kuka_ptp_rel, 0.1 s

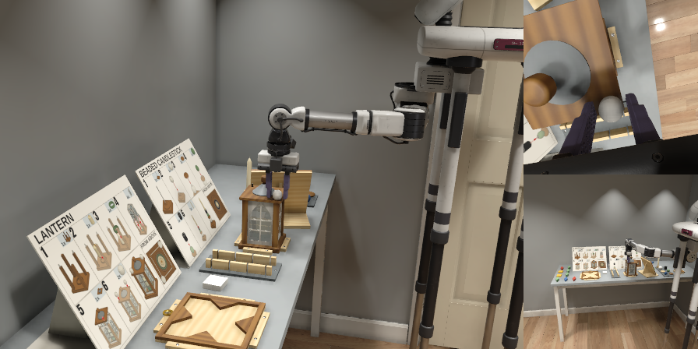R joints -92 95 89 81 85 92 101, 610 463 181, 0 0 -100, -100 0 0, 37. Torso joints 675. Base. Camera 332 1921 672, 21 -94 -28, -97 -23 3

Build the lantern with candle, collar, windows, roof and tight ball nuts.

PTP_REL {A1 -0.02, A2 0.24, A3 0.33, A4 -0.01, A5 -0.36, A6 -0.28, A7 -11.82}
